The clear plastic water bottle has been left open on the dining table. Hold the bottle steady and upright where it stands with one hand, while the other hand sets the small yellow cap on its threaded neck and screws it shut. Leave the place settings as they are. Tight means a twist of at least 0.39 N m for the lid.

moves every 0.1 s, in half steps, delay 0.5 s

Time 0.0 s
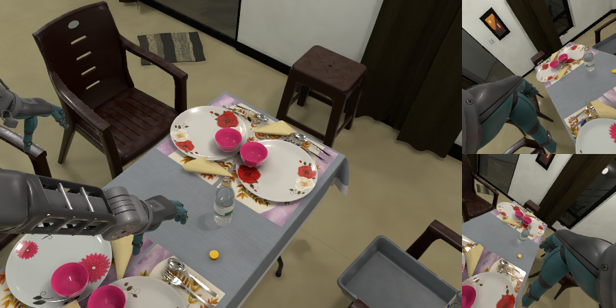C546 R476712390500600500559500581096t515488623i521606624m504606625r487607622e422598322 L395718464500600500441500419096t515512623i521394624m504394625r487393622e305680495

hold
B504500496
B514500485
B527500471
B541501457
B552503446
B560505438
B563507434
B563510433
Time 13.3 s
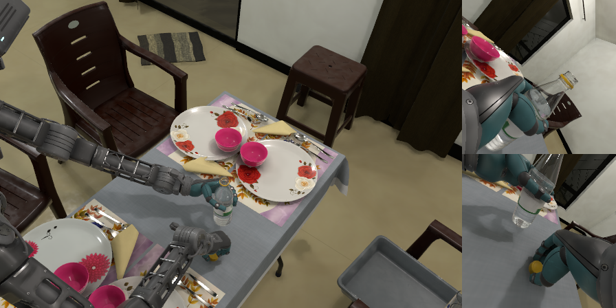C546 R512816438500600500579500561026t515523625i524564626m506565626r490540566e451749344 L521791471567512427426499432031t516478623i521431624m504433625r488425621e387757494

R499468502500490500500 L496508500
R500440504500482500500r500501497 L497510501
R502416507500474500500
R500404511500468500500
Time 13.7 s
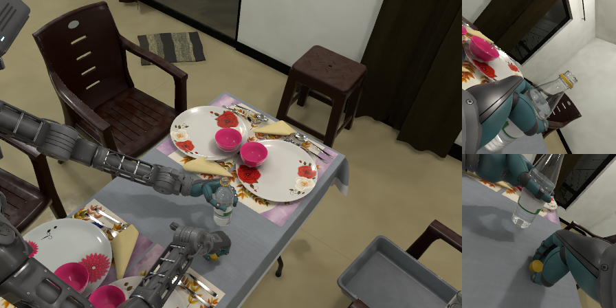C546 R512816438500600500579500561024t515526624i524564626m507566625r490540562e451749344 L521791471567512427426500432030t516477623i520432624m504433625r487426621e387757494

R499398513500466500500t502514497r500501499
R499398513500464500500t502516496i499490497m499492497 L495510502t499475493m501510496r500504499
R499398513499464502500t502518495m499491497r500501499
R501398513499464502500t503519495i498489497r500501499
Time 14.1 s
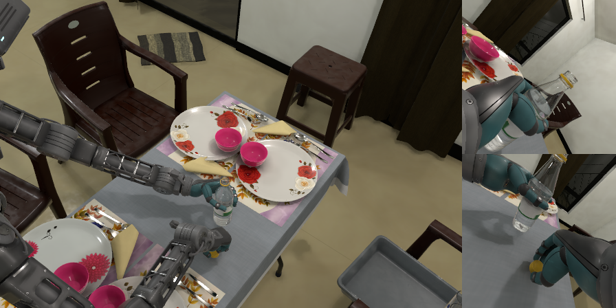C546 R512809438500600500575500566024t515526624i524564626m507566625r490541559e453746342 L522791471567512427426500432029t516477623i520432624m504434625r488426621e388757493

R502398518500462500500
R500404528500458500500
R503414542499452502500 Lt498476494
R505428560499448502500
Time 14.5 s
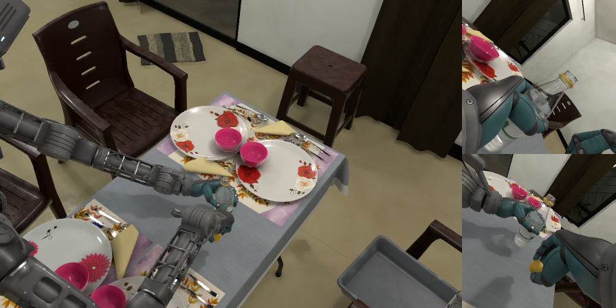C546 R512789441501600500557500582024t515526624i524564626m506566625r490542557e457738340 L522791471567512427426500432029t516477623i520432624m504434625r487427621e388756493

R507452578500446500500
R507478588500446500500
R508502597500448500500
R509512593500454500500t501520494
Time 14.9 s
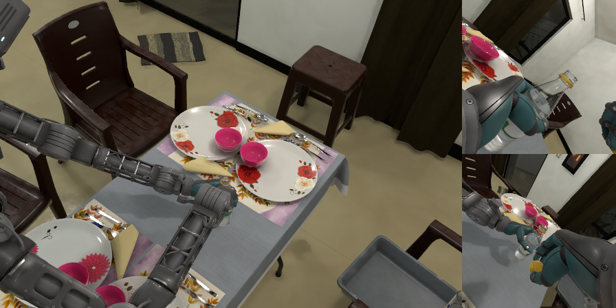C546 R513768445501600500532500595024t515526624i524564626m506565625r490543556e463732344 L522791471567512427426500432029t516477623i520432624m504434625r487427621e388756493

R506514575501464498500
R505512549501478498500
R503508520498490499500 L494512500
R500504504 Lt497476494r501504499
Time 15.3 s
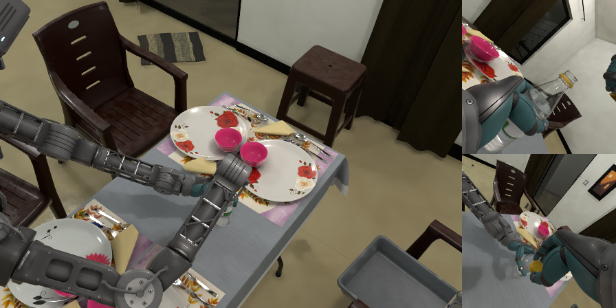C546 R514757459500600500494500600024t516526624i524564626m506565625r490543556e469728364 L522791471567512427426500432029t516477623i520432624m504434625r487427621e388756493

R498500499501500498500
L495510502
hold
R501502498 L495512502
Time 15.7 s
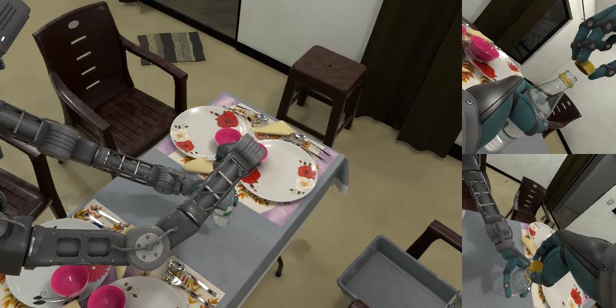C546 R516759476500600500468500595023t515526624i524564626m506565625r490543556e469723387 L522791471567512427426500432029t516477623i520432624m504434625r487427621e388756493

R501506496501500503500
R501508492502500505500 L495510502
R499510491502500505500
R501510492503500503500
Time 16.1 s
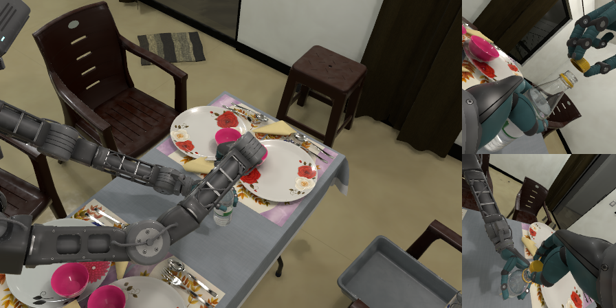C546 R516760476501600500467500594023t515526624i524564626m506565625r490543556e469723388 L522791471567512427426500432029t515477623i521432624m504434625r488427621e388756493

R500512494501500503500
R499514497
R497512501
R497510501
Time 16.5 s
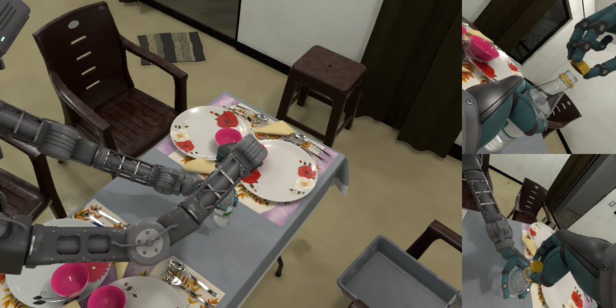C546 R516760475499600501467499594023t515526624i524564626m506565625r490543556e469723388 L522791471567512427426500432028t515477623i520432624m505434624r488427621e388756493

R500510500
R500510500
R497508501
R497506501
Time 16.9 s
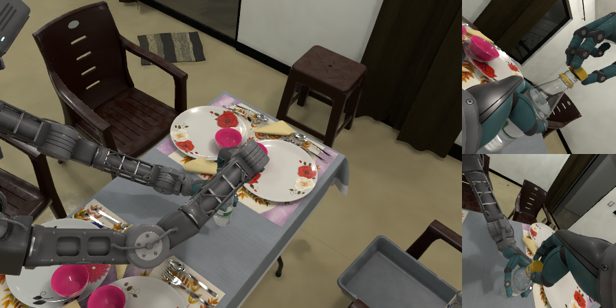C546 R517763474497600502467497594023t515526624i524564626m506565625r490543556e469725387 L522791471567512427426500432028t515477623i520432624m505434624r488427621e388756493

R498506499
R498500499
L494510500
hold
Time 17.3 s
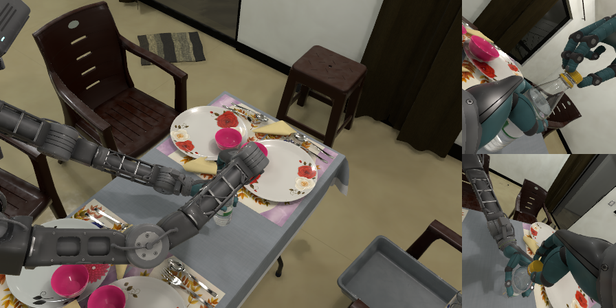C546 R517765474497600502467497594023t515526624i524564626m506565625r490543556e468725388 L522791471567512427426500432028t515477623i520432624m505434624r488427621e388756493

hold
hold
hold
R498502499500530500500t503519495i498488496
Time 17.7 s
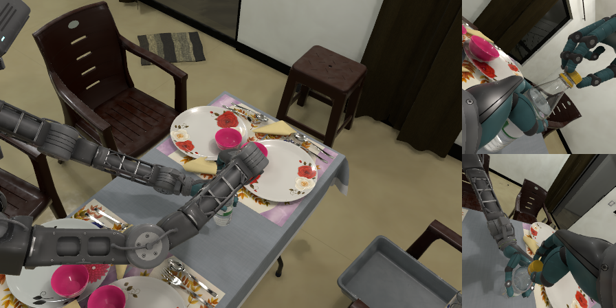C546 R517765474497600502467497594023t515526624i524564626m506565625r490543556e468725388 L522791471567512427426499432028t515477623i520432624m505435624r488427621e388756493

R498502499500562500500
R496504499500576500500
R497504501502576501500
R499504504502576501500 L495512502t498477494i500515497m500510495
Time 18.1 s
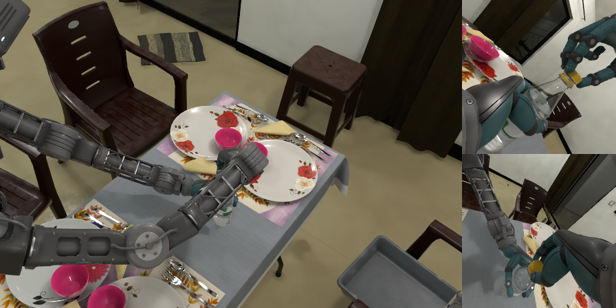C546 R517765474497600502467497594023t515526624i524564626m506565625r490543556e468725388 L522791471567512427426499432028t515477623i520432624m505435624r488427621e388756493

R497504501500578500500
R497504501500578500500
R497504501500578500500
R497504501500578500500
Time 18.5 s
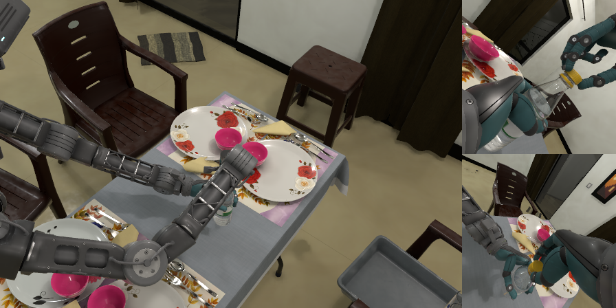C546 R517765474498600502501498600023t515526624i524563626m506565625r490543556e468730378 L522791471567512427426499433028t515477623i520432624m505435624r488427621e388756493

R499502502500578500500
R499502502500576500500e496502539
R499502502500576500500
R500502500500578500500
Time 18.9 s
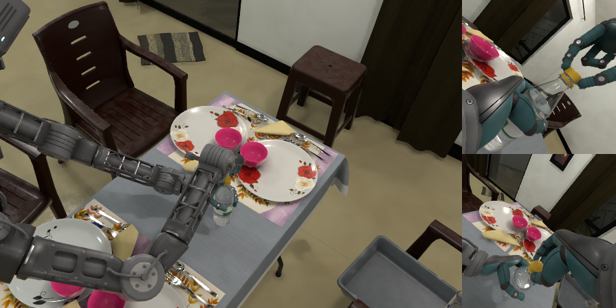C546 R517765475500600503553497585023t515526624i524563625m506565625r490543556e467733372 L522791471567512427426499433028t515477623i521432624m504435624r488428621e388756493

R499502502500578500500
R499502502498578499500
R500500500497578501500
R500500500499578502500e484478582
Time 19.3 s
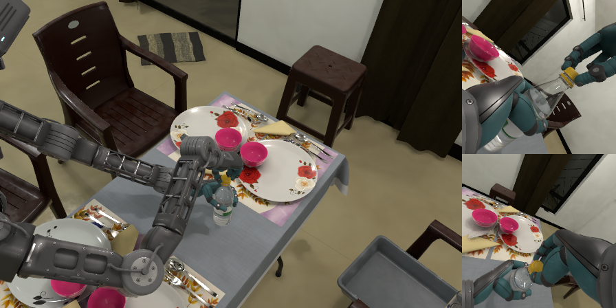C546 R517765475502600504590497544023t515526624i524563625m506565625r490543556e466734377 L522791471567511427426499433028t515477623i521432624m504435624r488428621e388756493

R500500500500578500500
R500498500500578500500
R500498500499578502500 L493510502
R500498500499570502500
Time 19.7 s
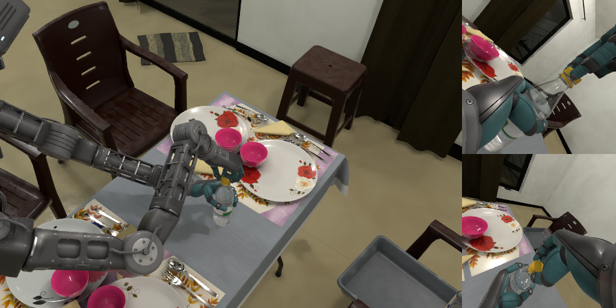C546 R518765475504600503599497490023t514526624i524563625m506565625r490543556e464735390 L522792471567511427426499433028t515477623i521432624m504435624r488428621e388756493

R498498499498562499500e473434577
R499498497498550499500 L494512500
R501496498500528500500
Rt506520495i499490497
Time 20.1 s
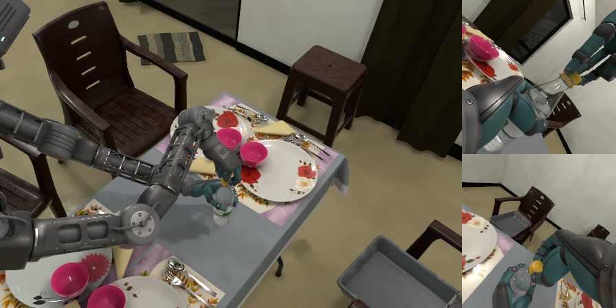C546 R518765475504600501579498439023t514525624i524563625m506565625r490543556e460730406 L522792471567511427426499433028t515477623i521432624m504435624r488428621e388756493

R498498499499502502500
Lt499477495r499504499
hold
hold
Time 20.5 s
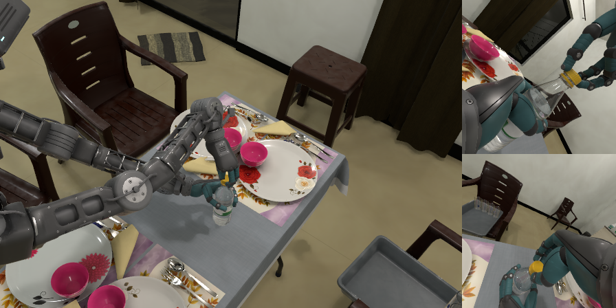C546 R518766474504600498546497411023t513525624i524562625m506565625r490543556e454719422 L522792471567512427426499433028t515477623i521432624m504435624r488428621e388756493

R498500499500500500500
hold
hold
hold
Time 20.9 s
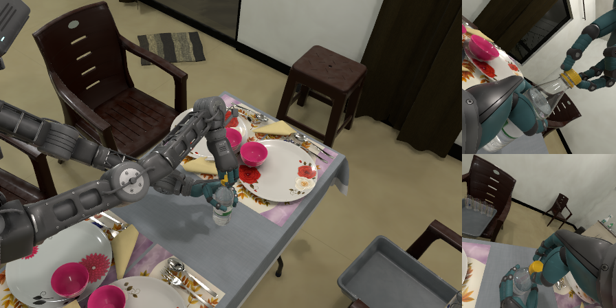C546 R518766474504600498542497409023t514526624i524562625m506565625r490543556e452717424 L522792471567512426426499433028t515477623i521432624m504435624r488428620e388756493

R498498499501496503500t504514497i498493498m500494498
R498498499501494503500t501504499i499498499m500498499
R498498499499492502500t500499500i500501500m500501500
R497498501499492502500t500497500i501503500m500504500e510498491
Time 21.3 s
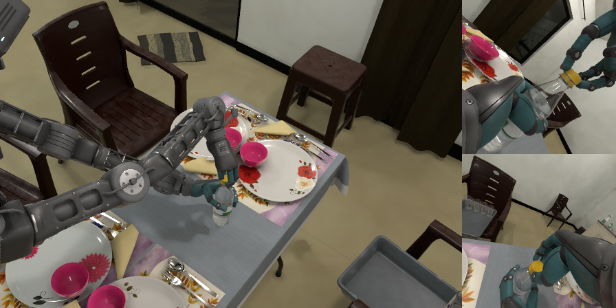C546 R518766474504600498542497409023t514526624i525562626m506565625r490543556e453718424 L522792471567512426426499433028t515477623i521432624m504435624r487428620e388756493

R497500501499492502500t500496500i500506500m500505500e511494487
R500500500501488503500t501491500i500513500m500511500r500498505e516500480
R496502499502464507500t501494500i499510500m500507500r500497506
R494504498501440509500t501498500r500498507e544530418
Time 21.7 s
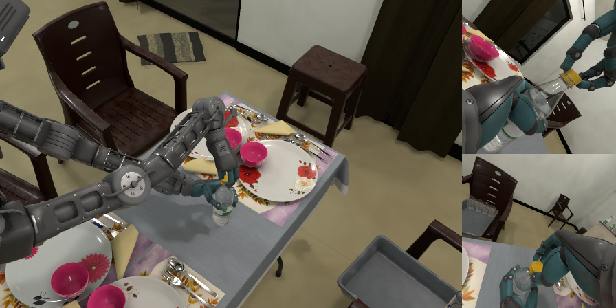C546 R518766474504600499543497410024t514525625i524563626m506566625r490543556e453719422 L522792471567512427426499433028t515477623i521432624m504435624r487428620e388756493

R493504495500422506500r500499505
R494504498500412504500r500500504
R496502499500406504500
R498502499499404502500
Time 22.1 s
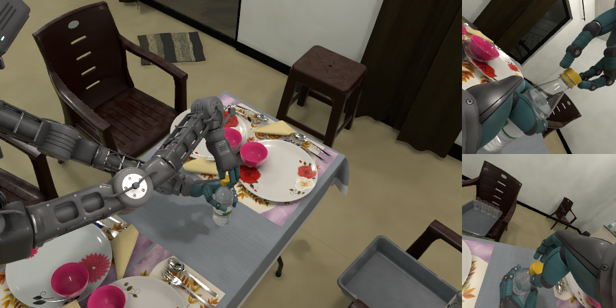C546 R518765475504600499549497413037t514519625i524571626m506573625r490542557e456719420 L522792471567512427426500433028t515477623i521432624m504435624r487428620e388756493

R498502499500404500500
R497502501501406503500
R497500501501406503500
R500500500502404501500 L496510500
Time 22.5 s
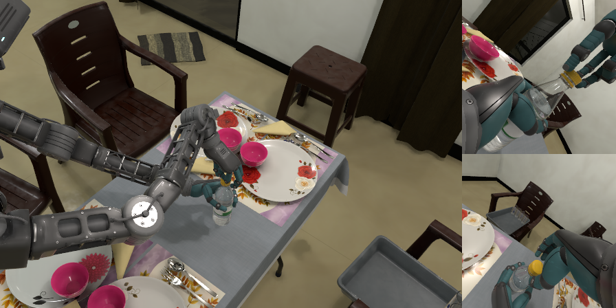C546 R517765474500600500586500449044t515517625i524576626m506576625r490540565e464725401 L522792471567512427426500432028t515477623i521432624m504435624r487429620e388757493

R500500500504404501500
R502500501503404503500
R502500501501406503500
R501498503502408501500
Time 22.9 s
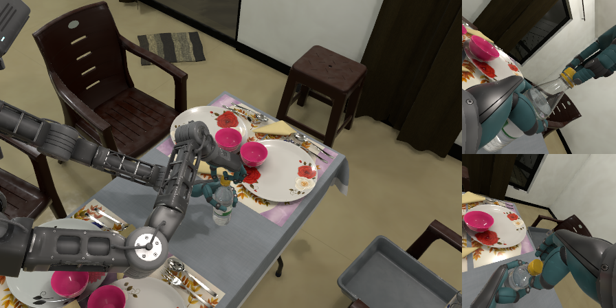C546 R517765474500600499599500515044t515517625i524576626m506576625r490540566e469727383 L522792471567512427426500432028t515477623i521432624m504435624r487428620e388757493

R501498503504426501500
R501498503504460501500
hold
R498500499500498500500
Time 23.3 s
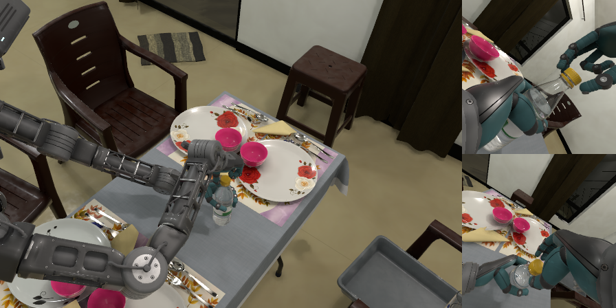C546 R517766474500600499566501575044t515517625i524576626m506576625r490540566e469727372 L522792471567512427426500432028t515477623i521432624m504435624r487428620e388757493

hold
hold
hold
hold
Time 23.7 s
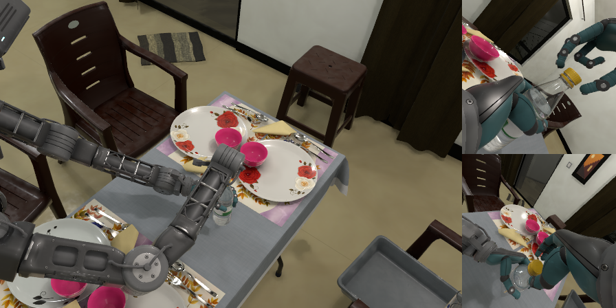C546 R517765475499600501522499598044t515517625i524576626m506576625r490540566e470727373 L522792471567512427426500432028t515477623i521432624m504435624r487429620e388757493

R498502499
hold
hold
R498502499
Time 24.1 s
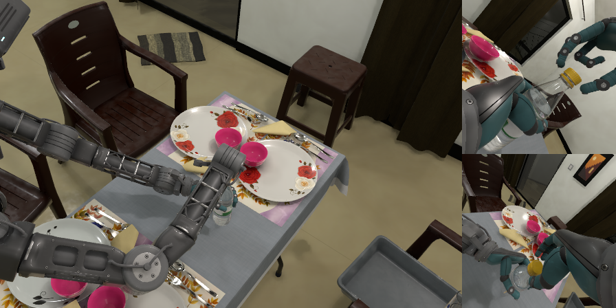C546 R517765475499600501521499598044t515517625i524576626m506576625r490540566e470727373 L522792471567512427426500432028t515477623i521432624m504435624r487428620e388757493

hold
R499502497t500505500i500495500m501495500 Lt500476494m500509496r501504499
R498502495500502500500i500494500
R498502493t500505500i500494500m500495500
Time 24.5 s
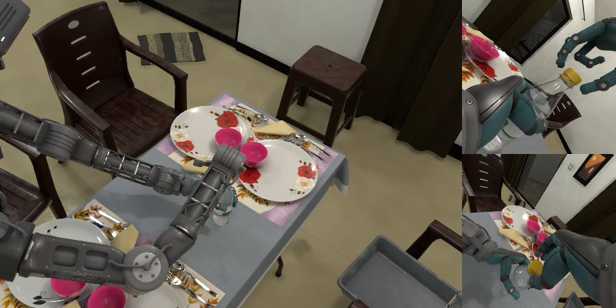C546 R517765475499600501521499598044t515517625i524576626m506576625r490540566e470727373 L522792471567512427426500432028t515477623i521432624m504435624r487428620e388757493

R498500495500502500500t500505500i500494500m500495500
Rt500505500i500494500m500495500
Rt500505500i500499500m500495500
R498502499t500502500m500495500
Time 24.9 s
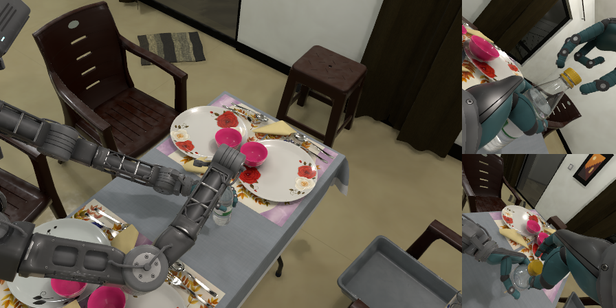C546 R517765474500600501521499598042t515518625i524575626m506575625r490540566e470727373 L522792471567512427426500432028t515477623i521432624m504435624r487428620e388757493

Rt501510497i499492498m500495498r500500499
R498502499500504500500t502520494i498486496m499491496r500500497
R498502499500524500500e502494488
R498502499500548500500t502522493i498487496m500490496r500500497
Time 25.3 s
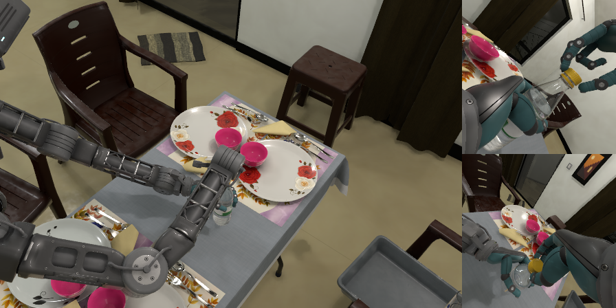C546 R517765474500600501522499598028t515525625i524568626m506568625r490540566e470727372 L522792471567512427426500432028t515477623i521432624m504435624r488428620e388757493

R499502497500564500500t503522493r500500497
R498502499500568500500
R498502499500570500500t504523492i499486496m499490496r500501497
R498502499500570500500t504522493i499487496
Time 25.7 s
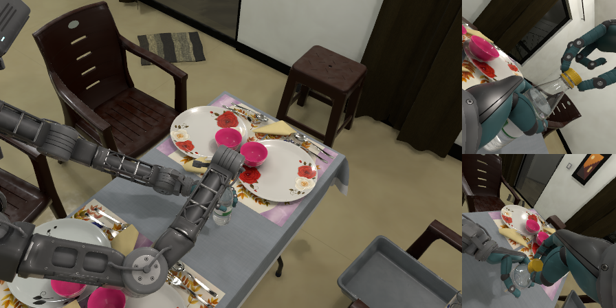C546 R517765474500600501522499597025t515527624i524567626m507566625r490540565e470727372 L522792471567512427426500432028t515477623i521432624m504435624r488428620e388757493

R498500499500570500500t504521493m499491496r500501497
R498500499500570500500
R497500501498568499500
R498500499498566499500i497487496r500501499e496496550 Lt501477494
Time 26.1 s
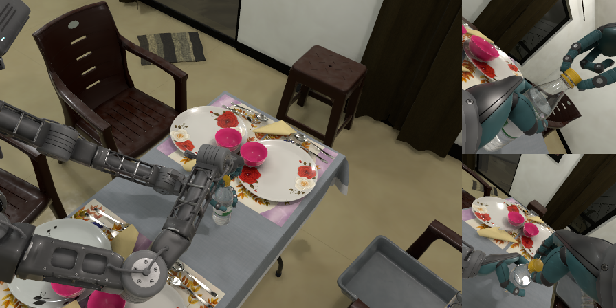C546 R517765473500600501559499580024t514528624i523566625m507566625r490540561e470727369 L522792471567512427426500432028t515477623i521432624m504435624r488429620e388757493

R498500499500544500500
R500500500500518500500
R501500498
hold
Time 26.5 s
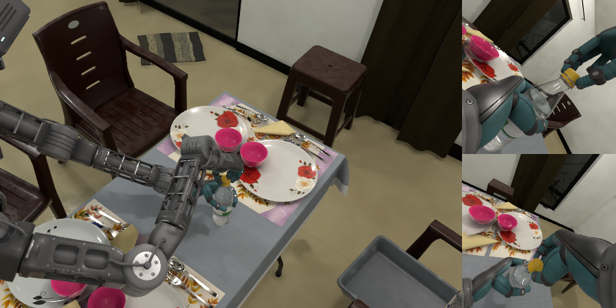C546 R517765473500600501591499542023t514528624i525566625m506565624r490541557e469728375 L522792471567512427426500432028t515477623i521432624m504435624r488429620e388757493

R498500499500502500500
R498500499500510500500 L495512502
R500500500500520500500
R500500500500524500500
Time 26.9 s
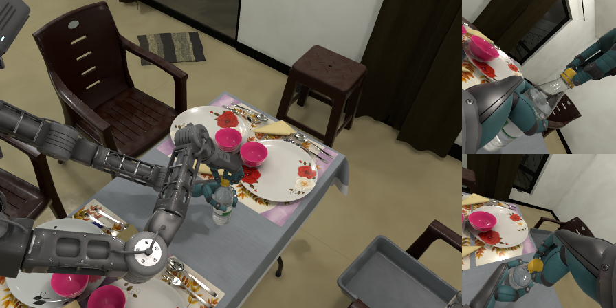C546 R517766473500600501599500511023t514528624i524566625m506565624r490542556e468728382 L522792471567512427426500433027t515477623i521432624m504435624r488429620e388756493

R497500501498526499500
R498498499498526499500t506523493i498486496r500501499
R497500501500526500500t507526491i497484495m500490496
R500500500501526498500t508529489i497483494m500488495
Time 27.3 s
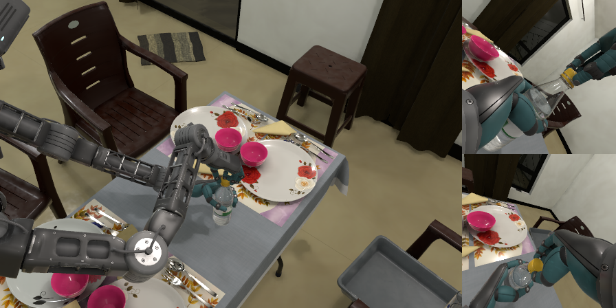C546 R517766473500600501600500508023t514528624i524566625m506565624r490542556e468728382 L522792471567512427426500433027t515477623i521432624m504435624r488429620e388756493

R501500498501526498500t508531488i497483494m500487495
R498500499500528500500
R498498499500528500500t509530488
R498498499498526499500
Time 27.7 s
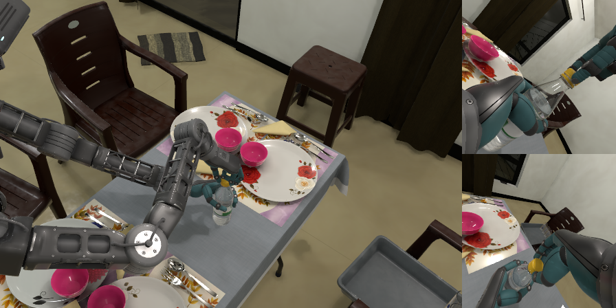C546 R517766473500600500600500490023t513528624i524566625m506566624r490543556e467728388 L522792471567512427426500433027t515477623i521432624m504436624r488429620e388756493

R500500500498526499500
R500498500500528500500t512530488m499485494
R500498500500528500500 L496512505
R498498499500522500500
